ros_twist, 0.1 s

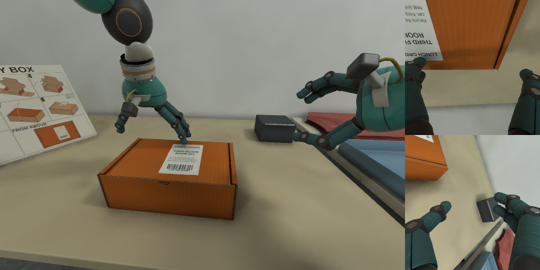R 503 -197 180, 81 38 -45, 57 -32 75, 69, tips 0 -44 146, 12 42 146, -12 43 146. L 573 122 111, 31 4 -95, 11 99 7, 126, tips 0 85 139, 12 -80 143, -12 -84 140. Base. Head 0 24. Camera 200 0 273, 91 0 -41, 0 -100 0

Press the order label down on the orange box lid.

right_twist: {linear: {x: 0.000, y: 0.000, z: 0.000}, angular: {x: 0.00, y: 0.00, z: 0.00}}
right_gripper: {position: 0.070}
right_thumb: {thumb_x: 0.000, thumb_y: 0.000, thumb_z: 0.000}
right_index: {index_x: 0.000, index_y: 0.000, index_z: 0.000}
right_middle: {middle_x: 0.000, middle_y: 0.000, middle_z: 0.000}
left_twist: {linear: {x: -0.075, y: 0.157, z: 0.081}, angular: {x: -0.17, y: 0.07, z: 0.01}}
left_gripper: {position: 0.126}
left_thumb: {thumb_x: 0.000, thumb_y: 0.000, thumb_z: 0.000}
left_index: {index_x: 0.000, index_y: -0.047, index_z: -0.028}
left_middle: {middle_x: 0.000, middle_y: 0.000, middle_z: 0.000}
cmd_vel: {linear: {x: 0.000, y: 0.000}, angular: {z: 0.00}}
head: {pan: 0.00, tilt: 0.00}
